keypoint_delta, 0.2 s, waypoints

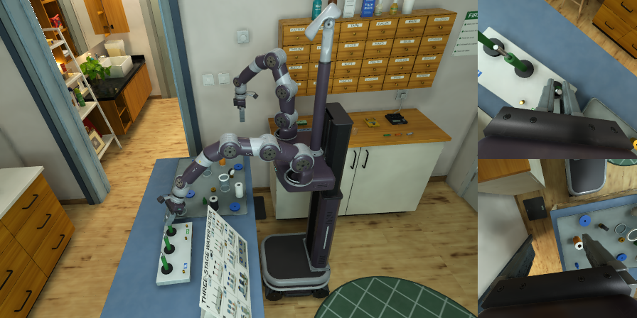R -31 810 1555, 0 100 0, 2 0 -100, 94. L -398 999 899, -46 85 -28, -52 0 85, 16. Base. Camera 1111, -4 59 81, 100 6 0

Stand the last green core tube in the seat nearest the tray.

R499500500501500500501500500 L500500499504500495498500505 B500500500
